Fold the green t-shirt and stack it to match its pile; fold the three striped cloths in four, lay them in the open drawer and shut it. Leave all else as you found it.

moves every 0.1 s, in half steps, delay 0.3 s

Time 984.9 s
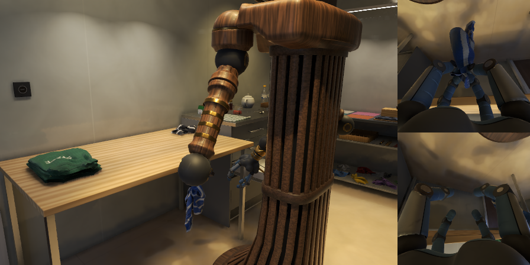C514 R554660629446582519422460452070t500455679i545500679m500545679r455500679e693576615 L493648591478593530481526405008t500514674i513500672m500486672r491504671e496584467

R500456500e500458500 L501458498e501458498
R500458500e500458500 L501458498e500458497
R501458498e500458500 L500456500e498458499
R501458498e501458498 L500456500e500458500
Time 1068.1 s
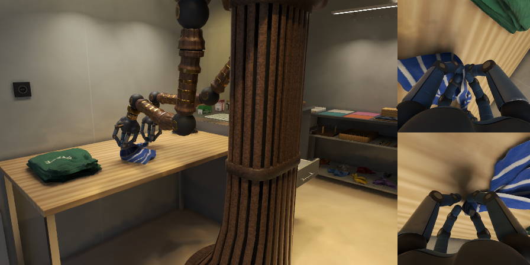C514 R419619705484599503408487464026t500477679i523500679m500523679r477500679e517542645 L390612639462591517412471462001t500512675i511502673m502491672r490502673e484563549

hold
Rr496500500
hold
hold
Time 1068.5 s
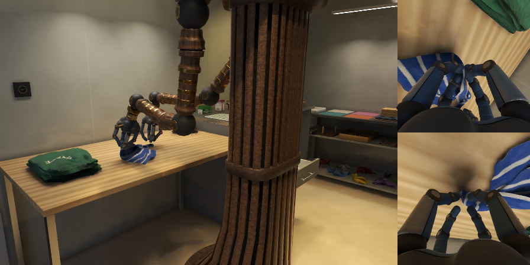C514 R419619705484599503408487464032t500474679i526500679m500526679r474500679e517542645 L390612639462591517412471462001t500512675i511502673m502491672r490502673e484563549

Rt500497500i502500500m500503500r497500500
Rt500495500i505500500m500505500r495500500
Rm500505500
hold
Rt500498500i503500500m500503500r498500500
Rt500495500i505500500m500506500r494500500
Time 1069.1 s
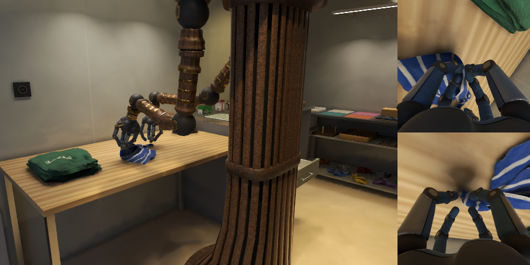C514 R419619705484599503408487464044t500468679i531500679m500531679r468500679e517542645 L390612639462591517412471462001t500512675i511502673m502491672r490502673e484563549

Rt500495500i505500500
hold
hold
hold
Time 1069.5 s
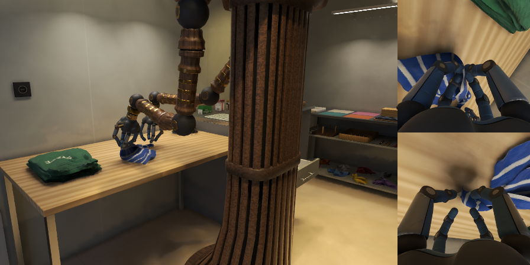C514 R419619705484599503408487464052t500464679i536500679m500536679r464500679e517542645 L390612639462591517412471462001t500512675i511502673m502491672r490502673e484563549

Rt500497500i503500500m500503500r498500500
Rt500495500i505500500m500505500r495500500
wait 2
Rt500498500i502500500m500502500r498500500
Rt500494500i506500500m500505500r495500500
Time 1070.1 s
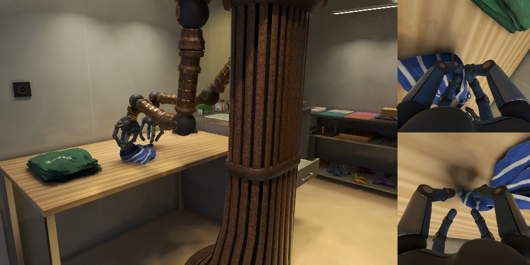C514 R419619705484599503408487464064t500458679i542500679m500542679r458500679e517542645 L390612639462591517412471462001t500512675i511502673m502491672r490502673e484563549

Rt500495500m500505500
Ri504500500
hold
hold
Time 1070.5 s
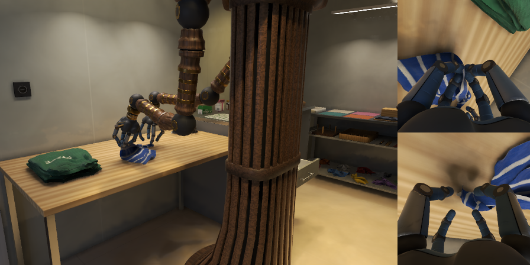C514 R419619705484599503408487464075t500452679i547500679m500547679r453500679e517542645 L390612639462591517412471462001t500512675i511502673m502491672r490502673e484563549

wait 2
R511492508498500499500
R522484521497500498500
R526480526495500497500
R525480523495500497500t500501500i498500500m500498500r501500500
